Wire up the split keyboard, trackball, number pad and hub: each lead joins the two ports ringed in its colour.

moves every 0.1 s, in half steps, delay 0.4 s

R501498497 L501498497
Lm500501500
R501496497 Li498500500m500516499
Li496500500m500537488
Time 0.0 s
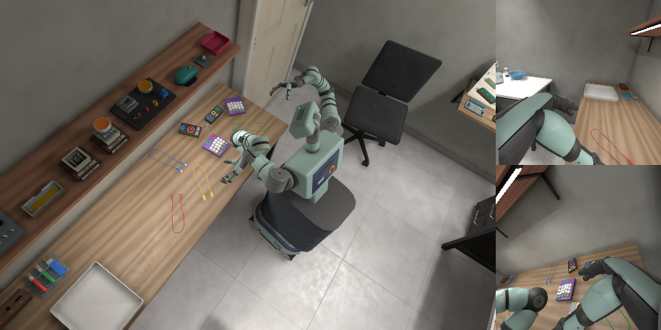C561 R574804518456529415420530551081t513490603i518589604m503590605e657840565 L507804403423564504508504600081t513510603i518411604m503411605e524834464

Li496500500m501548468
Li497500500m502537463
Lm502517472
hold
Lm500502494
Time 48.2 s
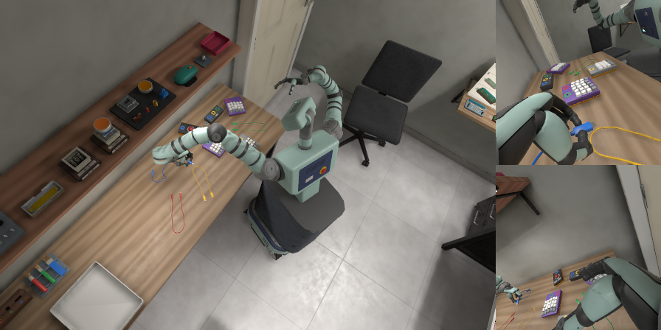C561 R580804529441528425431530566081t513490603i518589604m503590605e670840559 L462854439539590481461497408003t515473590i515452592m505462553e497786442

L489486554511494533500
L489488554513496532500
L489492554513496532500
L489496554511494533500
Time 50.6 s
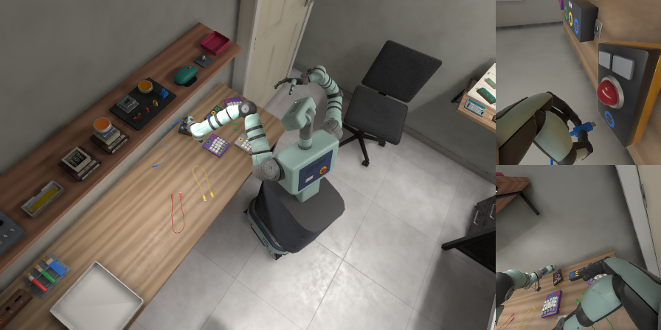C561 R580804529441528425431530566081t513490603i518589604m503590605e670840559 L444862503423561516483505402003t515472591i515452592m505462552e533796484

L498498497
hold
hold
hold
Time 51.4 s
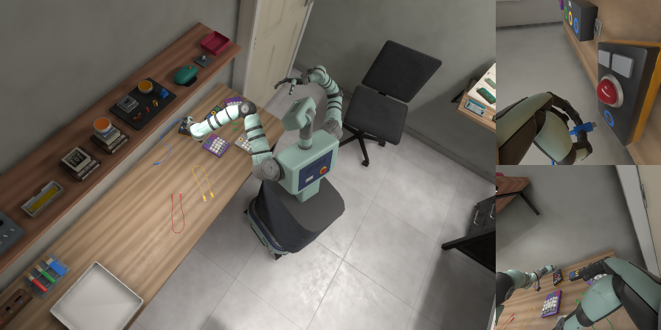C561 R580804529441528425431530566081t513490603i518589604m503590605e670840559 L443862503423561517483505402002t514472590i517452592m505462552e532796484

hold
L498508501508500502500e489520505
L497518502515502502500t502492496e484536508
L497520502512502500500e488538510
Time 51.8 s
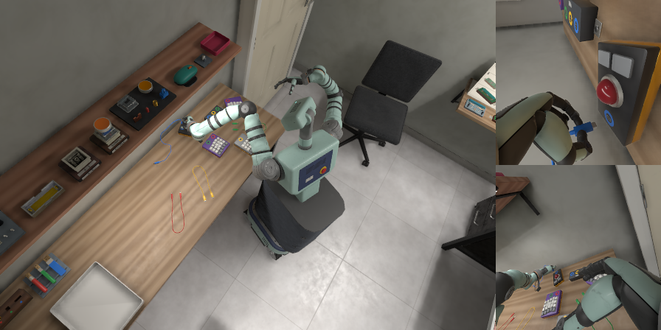C561 R580804529441528425431530566081t513490603i518589604m503590605e670840559 L443862503423561517483505402002t514472590i517452592m505462552e532796484

L499512498506500499500e493528507
L502512496
hold
hold
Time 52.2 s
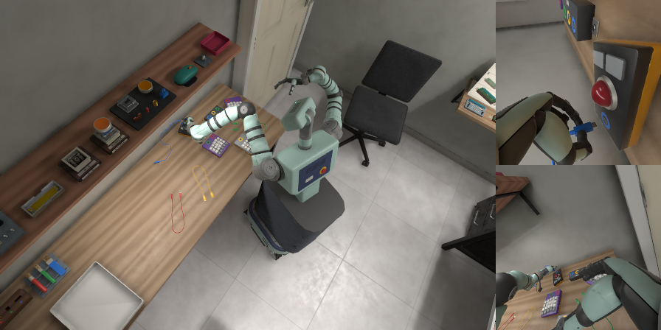C561 R580804529441528425431530566081t513490603i518589604m503590605e670840559 L443864504422560520482510402002t514472590i517452592m505462552e531800484

hold
hold
hold
L501500497498502504500
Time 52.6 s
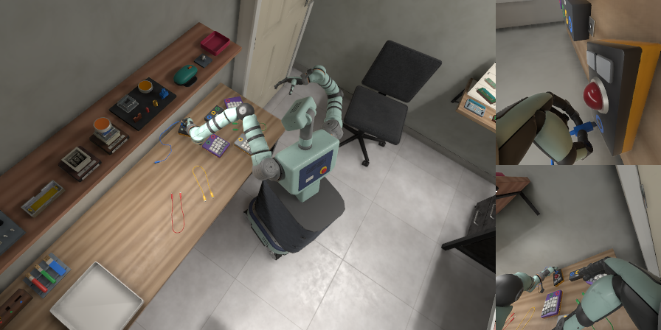C561 R580804529441528425431530566081t513490603i518589604m503590605e671840559 L443867504423560522482513402002t515472590i517452592m505462552e530802485

L501504497496502505500
L501504497497500502500
L501502497e503520508
L501502497
hold
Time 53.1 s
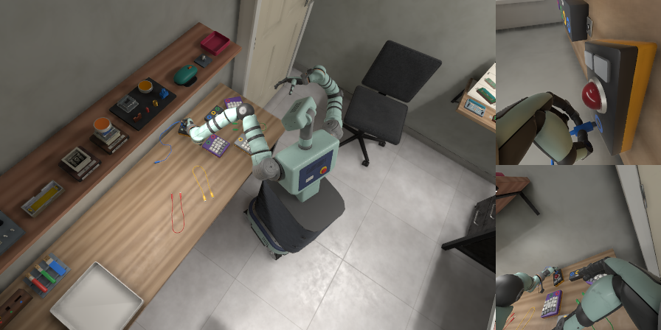C561 R580804529441528425431530566081t513490603i518589604m503590605e670840559 L443867504422559522481512402002t515472590i517452592m505462552e530803486

Lt502491496i500510494
Lt502492497i500509495
Li501508496
hold
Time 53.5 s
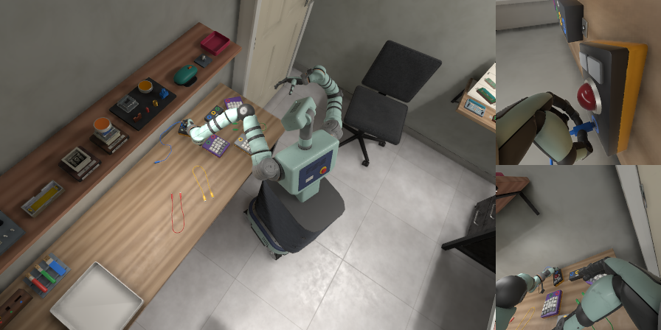C561 R580804529441528425431530566081t513490603i518589604m503590605e670840559 L443868504422559521482510402002t515472590i517452592m505462552e531805487

hold
L502500499t502491496i502509495
L502504499t502488494i502511493
L501508497t503486493i503512492
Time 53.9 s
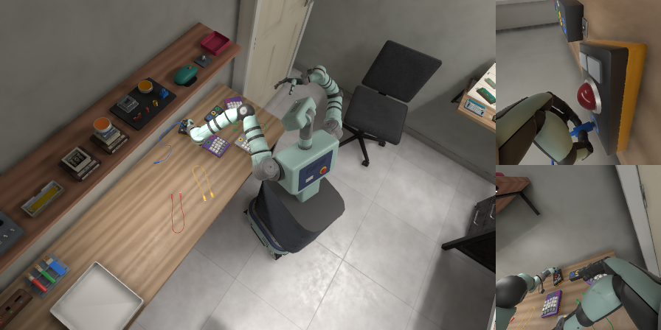C561 R580804529441528425431530566081t513490603i518589604m503590605e670840559 L443868504422559521482510402003t515473590i515452592m505462552e531805487

L500512496t503485492i502514490
L500514496t503484491i500516488
L498514497t504482490i504518488e499522506
L498514497t503481489i504518487e500528507
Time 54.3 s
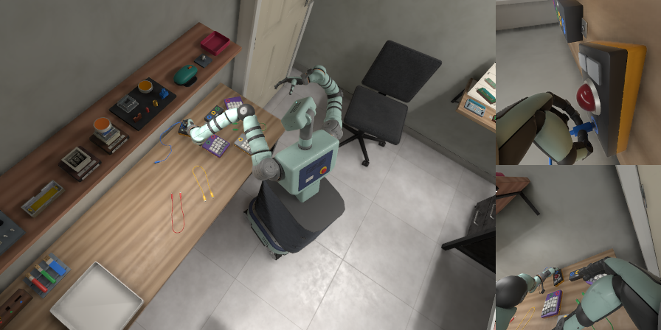C561 R580804529441528425431530566081t513490603i518589604m503590605e670840559 L443869504422558521482511402002t515472590i519452592m505462552e531806487

L500514496t504481489e500528507
L500514496e499524506
Lt503482490
hold
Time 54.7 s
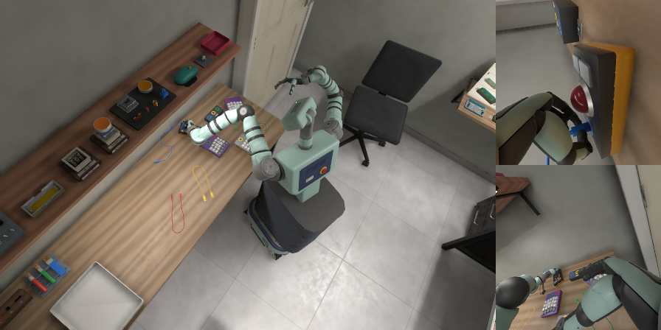C561 R580804529441528425431530566081t513490603i518589604m503590605e670840559 L443870504422558521482511402002t515471590i515451592m505462552e531808487

hold
hold
hold
Le490496495
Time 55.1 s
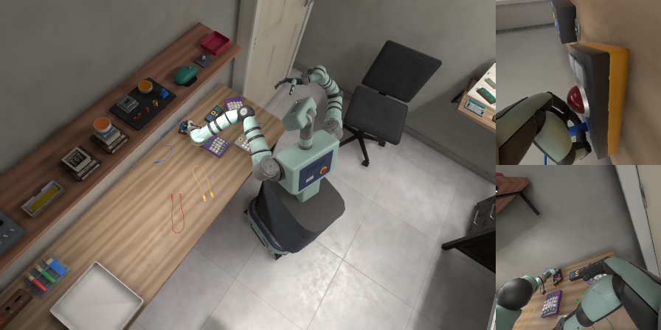C561 R580804529441528425431530566081t513490603i518589604m503590605e670840559 L443871503422558521482511402002t513471589i515451593m505462552e531810488

Le483478487
L500504496t503489494i503513492
L500498496t501498499i501503499
L501494497t500501500i500499500
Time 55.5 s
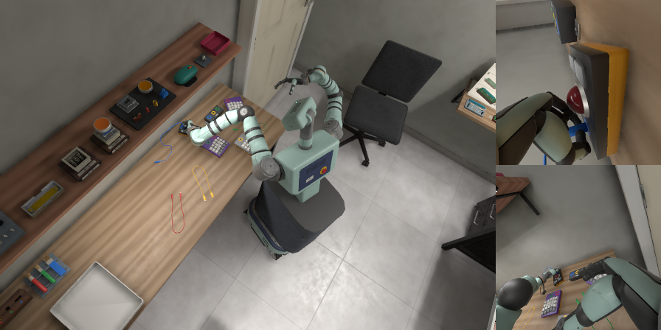C561 R580804529441528425431530566081t513490603i518589604m503590605e670840559 L443871503422558521482511402002t513471589i515451593m505462552e531810488

L501492497t500502500
Lt500503500i500498500
Lt500503500i500497499
L502494496t500505501i499493499m500501503
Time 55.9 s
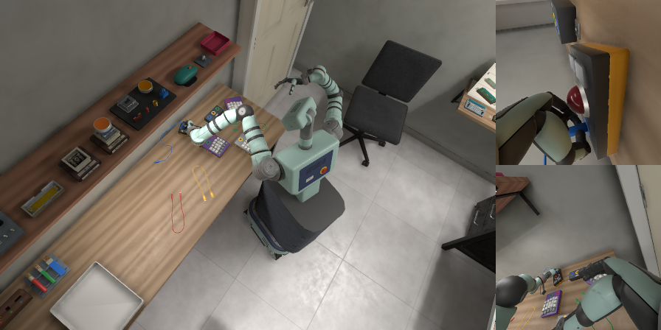C561 R580804529441528425431530566081t513490603i518589604m503590605e670840559 L443871503422559521482511402002t513471589i515451593m505462552e530806486

L510488494t501503501i499494499m500501506e504492500
L513486494i499497500m500501507e500478493
L510492496m500501506e492470486
Lt501501500m500500505e482474483
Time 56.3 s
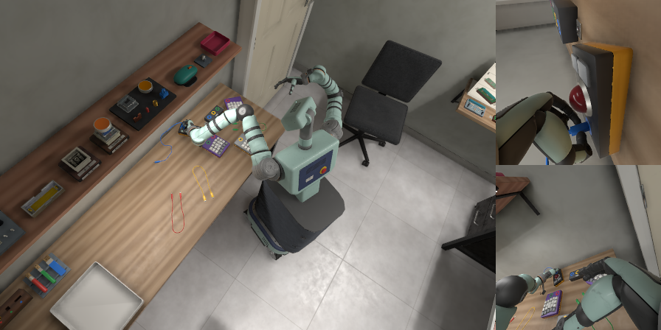C561 R580804529441528425431530566081t513490603i518589604m503590605e670840559 L443871503422559521482510402007t513474589i515447592m505462552e530806486

L511490495t500503500i500499499
L528474492t500503500
L539464487e527466495
L539454487i500499500e528454487
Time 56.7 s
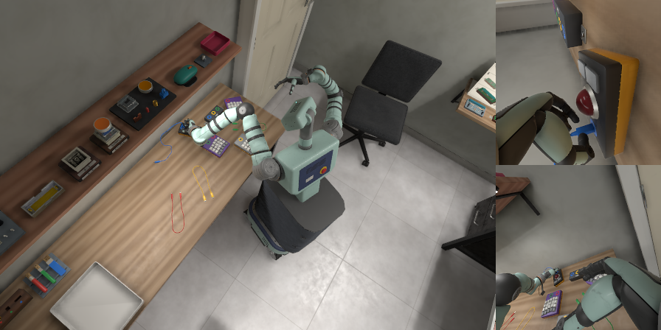C561 R580804529441528425431530566081t513490603i518589604m503590605e670840559 L445869503422558521482510402010t514477590i514443592m505464560e530801485

L531454490e526456486
L517458494e519470488
L505474497
L501488497
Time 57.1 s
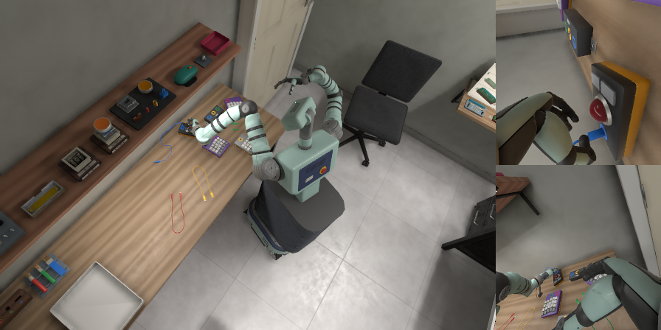C561 R580804529441528425431530566081t513490603i518589604m503590605e670840559 L451863501422558521482511402014t514479590i514442591m505464562e533794483

L501496497
hold
hold
Rm500499500
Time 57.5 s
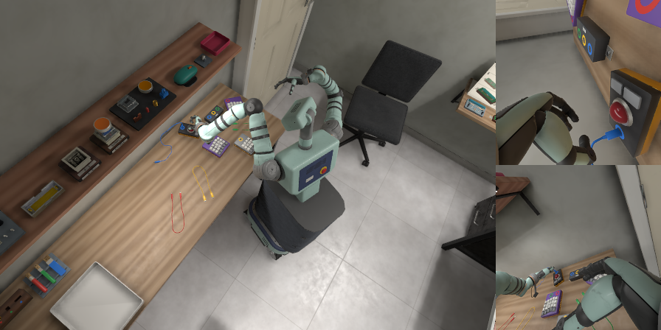C561 R580804529441528425431530566081t513490603i518589604m503590605e670840559 L455856500422559521482510402014t514479590i514442591m505464562e538786480

Ri498500500m500484499
Ri496500500m500463488
Ri496500500m501452468
Ri497500500m502463463
Rm502483472
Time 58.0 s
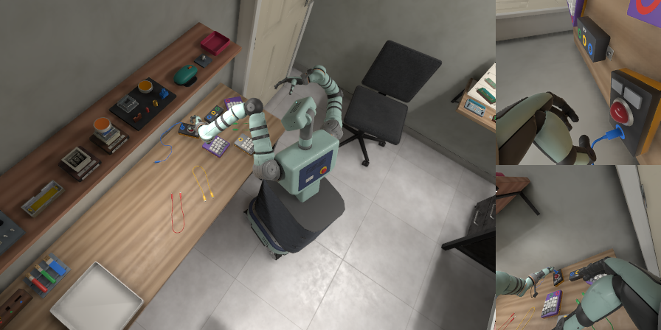C561 R580804529441528425431530566081t513490603i518589604m503589605e670840559 L455856500422559521482510402014t514479590i514442591m505464562e538785480

hold
Rm500498494
Rm500499495
L501484494
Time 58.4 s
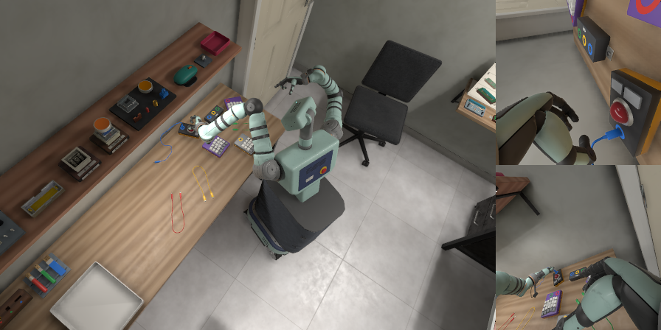C561 R580804529441528425431530566062t513490603i514589604m505539573e670840559 L455856500422559521482510402014t514479590i514442591m505464562e538785480

L501462490
L491450478505494497500e512494500
L474452462511484491500e503506505
L462460451516476488500e492512505
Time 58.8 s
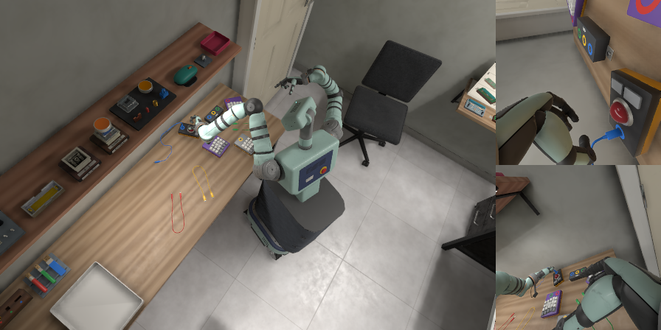C561 R580804529441528425431530566061t513489603i513589604m505536563e670840559 L455856500422559521482510402014t514479590i514442591m505464562e538785480

L457468447519472488500e483518506
L457470442521470489500e480518506
L459472438521470492500e475522506
L460476436521472492500e471514499
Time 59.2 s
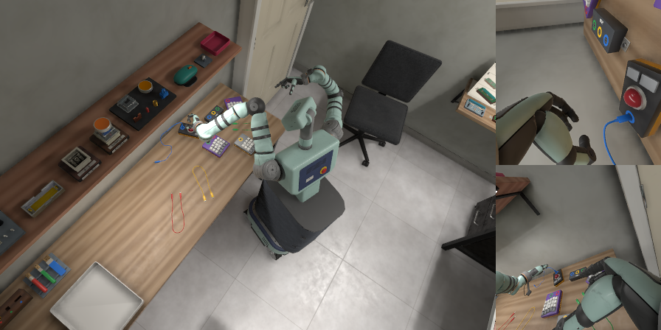C561 R580804529441528425431530566061t513489603i513589604m505536562e670840559 L451846494423561518490516402014t514479590i514442591m505464562e540783479

L460476433522472493500e464498485
L462480427523470495500e463492478
L462480425521470496500e464490476
L464480421522472498500e461490472
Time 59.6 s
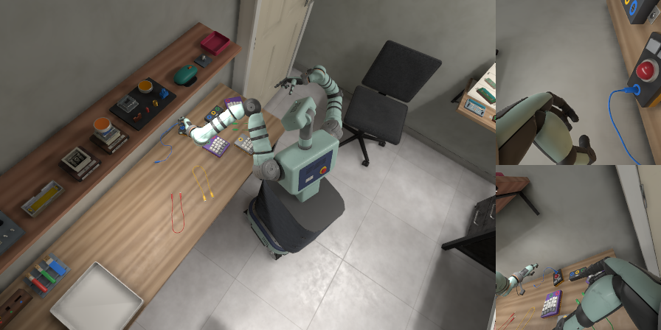C561 R580804529441528425431530566061t513489603i513589604m505536562e670840559 L442841481425565511513531406014t514479590i514442591m505464562e536786480

L467480417524472501500e461488468
L468482411524472504500e459490464
L470484408524472504500e457492461
L473484404524474508500e456492457
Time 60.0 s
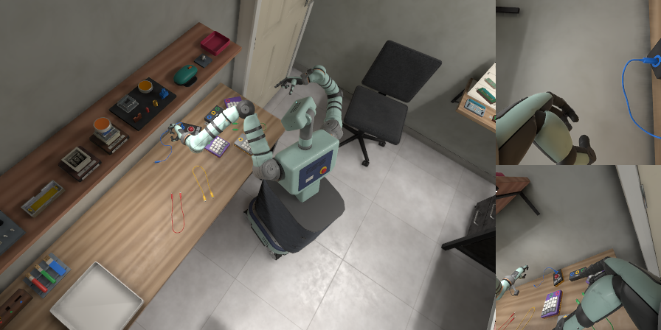C561 R580804529441528425431530566061t513489603i513589604m505536562e670840559 L433837465426567506534545418014t514479590i514442591m505464562e528784475

L478484401524476511500e454492449
L485486396523478514500e454492442
L490484393523480518500e455492432
L496482396523484521500e458492422
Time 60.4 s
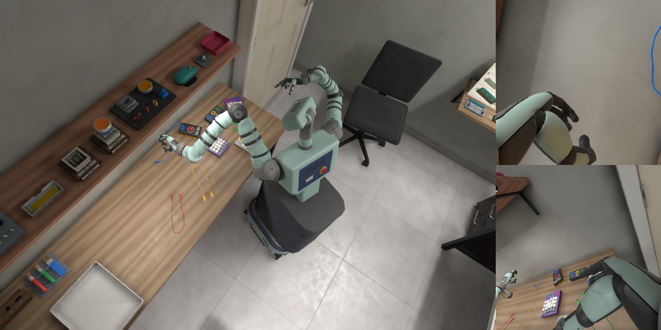C561 R580804529441528425431530566061t513489603i513589604m505536562e670840559 L426833446424565503548560436014t514479590i514442591m505464562e519780466

L504478401519488523500e463498429
L514458409516494525500e472500444
L522436422513500525500e485500465
L529420441508508524500e496498482
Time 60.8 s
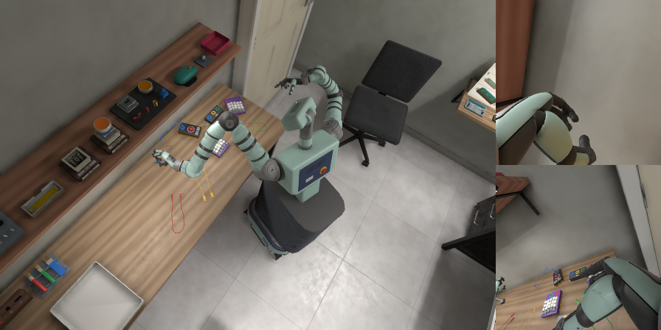C561 R580804529441528425431530566061t513489603i513589604m505536562e670840559 L423830423416555502549576457014t514479590i514442591m505464562e509777451

L538412459502516522500e508484479
L548414482497522518500
L554420504491528513500
L553434524487532506500
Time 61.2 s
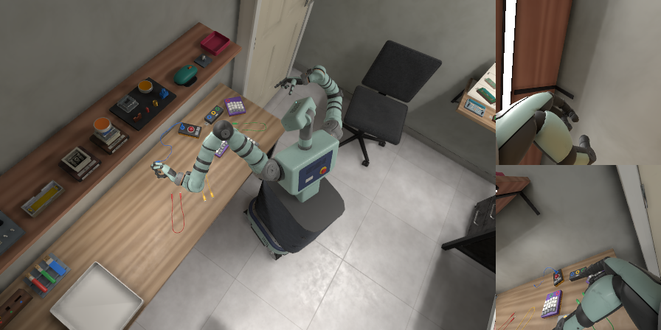C561 R580804529441529425431530566061t513489603i513589604m505536562e670840559 L426819404408539505535588467014t514479590i514442591m505464562e503776438

L549454537485532498500
L545472545480530491500
L541486550479528485500
L536498550479524482500
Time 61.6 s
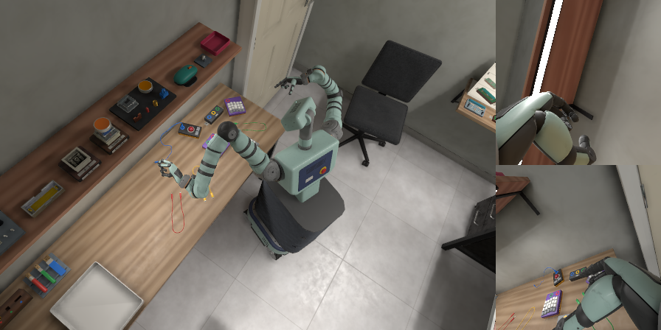C561 R580804529441528425431530566061t513489603i513589604m505536562e670840559 L436802402407529520519589459014t514479590i514442591m505464562e508769432

L532508548478522481500
L530516545478518476500
L531522542477516474500
L529528539477514474500
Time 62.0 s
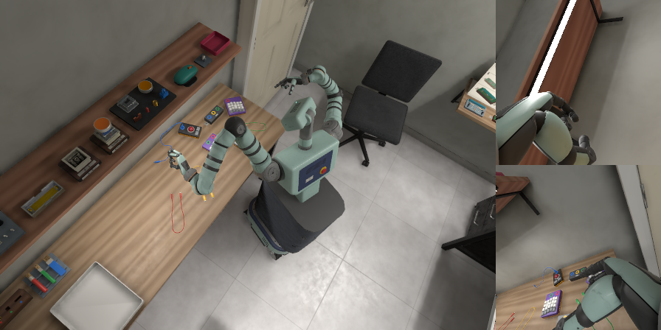C561 R580804529441528425431530566061t513489603i513589604m505536562e670840559 L445798413415541534516581443014t514479590i514442591m505464562e515765436

L526532533479510473500
L525536529477508472500
L525538525477506472500
L522538519479504473500
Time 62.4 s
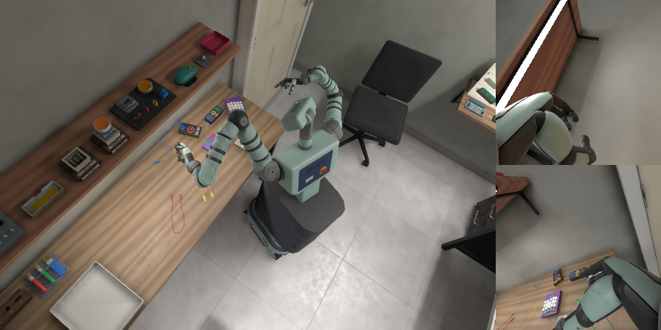C561 R580804529441529425431530566061t513489603i513589604m505536562e670840559 L452803423429561536520566428014t514479590i514442591m505464562e519766446

L521536515479502473500
L519528507482500478500
L514518503488500484500
L507508500495500492500
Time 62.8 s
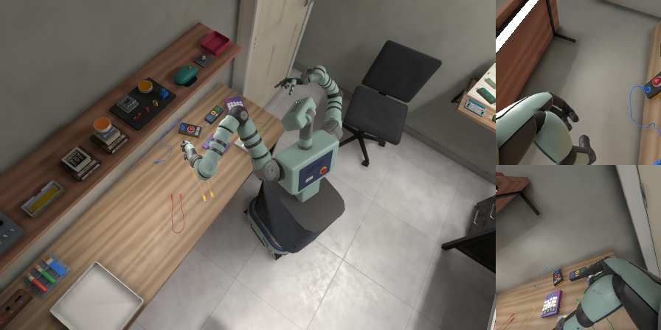C561 R580804529441529425431530566061t513489603i513589604m505536562e670840559 L458813429445579527528547417014t514479590i514442591m505464562e519772456

L503502498
hold
hold
hold
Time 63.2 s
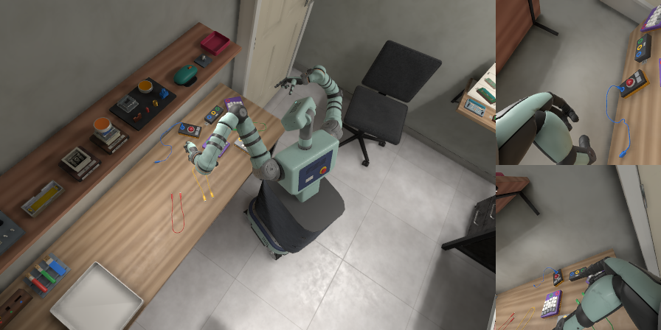C561 R580804529441528425431530566061t513489603i513589604m505536562e670840559 L462819431458589517534533412014t514479590i514442591m505464562e519778463

B499503501
B498509504
B496518509
B494527513
B492535516
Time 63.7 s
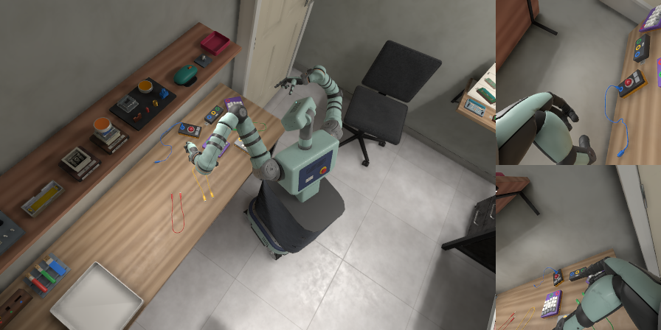C561 R580804529441528425431530566061t513489603i513589604m505536562e670840559 L462819431458589517534532412014t514479590i514442591m505464562e519779464

B490543520
B489549523
B487555526
B486559528
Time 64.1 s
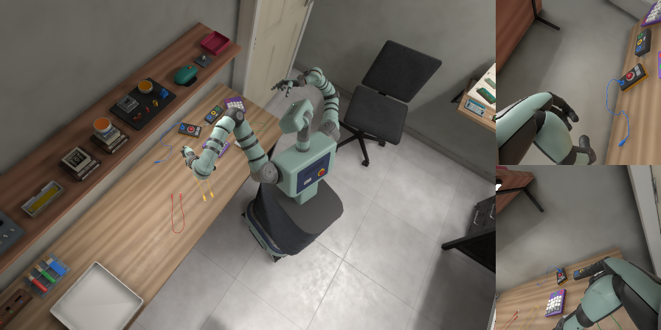C561 R573804523443528423429530564061t513489603i513589604m505536562e662840555 L458819422457589515536532413014t514479590i514442591m505464562e513779455

B485563530
B484565531
B484566531
B484566531
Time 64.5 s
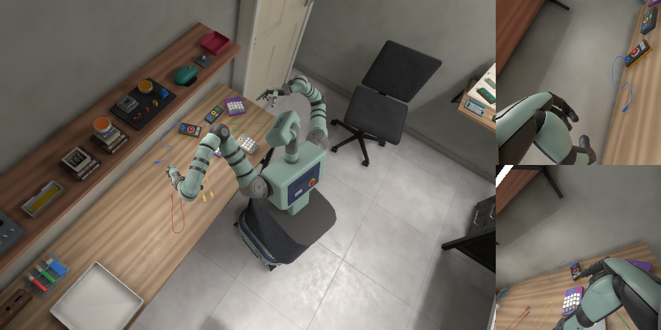C561 R552804502448528419425530559061t513489603i513589604m505536562e639840540 L444819394457589513542532415014t514479590i514442591m505464562e497779431

B484565531
B485562530
B487558528
B488553525
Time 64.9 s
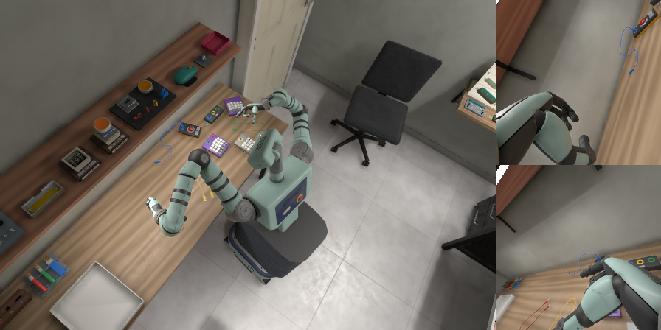C561 R526804472456529415420530552061t513489603i513589604m505536562e609840519 L428819354456589509550533420014t514479590i514442591m505464562e478779397

B489546522
B490540519
B493532515
B495524511
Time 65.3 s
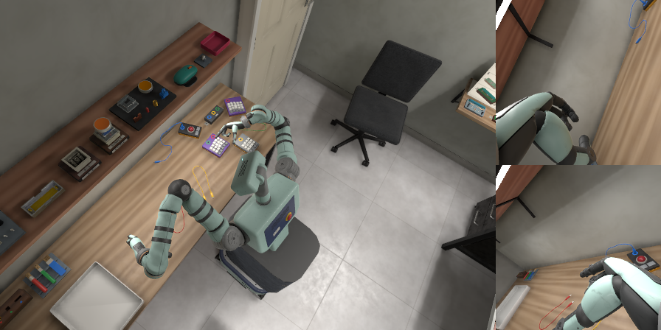C561 R503804441464529411416530544061t513489603i513589604m505536562e582840496 L417819314455589505557533425014t514479590i514442591m505464562e463779362

B497515507
B498507503
hold
hold
